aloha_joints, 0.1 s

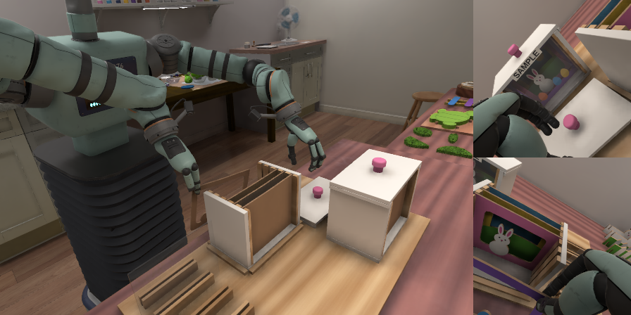R joints 114 50 -107 119 -143 81 -70, 495 -84 906, 1 21 -98, 90 -43 -8, 0, tips 13 33 104, 14 44 106, 6 37 56. L joints 67 52 -53 96 70 -82 74, 611 171 877, 0 0 -100, -99 12 0, 38, tips 13 -14 104, 18 -64 105, 4 -65 105. Torso joints 202. Base. Camera 877 -419 1207, -56 70 -43, 80 60 -7
[1.174, 0.904, -0.930, 1.670, 1.227, -1.428, 1.295, 0.47, 0.013, -0.014, 0.104, 0.018, -0.064, 0.105, 0.004, -0.065, 0.105, 1.983, 0.876, -1.861, 2.085, -2.494, 1.411, -1.227, 0.00, 0.013, 0.033, 0.104, 0.014, 0.044, 0.106, 0.006, 0.037, 0.056, 0.202, 0.000, 0.000, 0.000]

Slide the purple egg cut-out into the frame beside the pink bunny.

[1.173, 0.905, -0.930, 1.670, 1.227, -1.428, 1.295, 0.47, 0.013, -0.014, 0.104, 0.018, -0.064, 0.105, 0.004, -0.065, 0.105, 2.020, 0.834, -1.908, 2.097, -2.558, 1.442, -1.254, 0.00, 0.013, 0.037, 0.103, 0.015, 0.039, 0.104, 0.006, 0.037, 0.055, 0.202, 0.000, 0.000, 0.001]
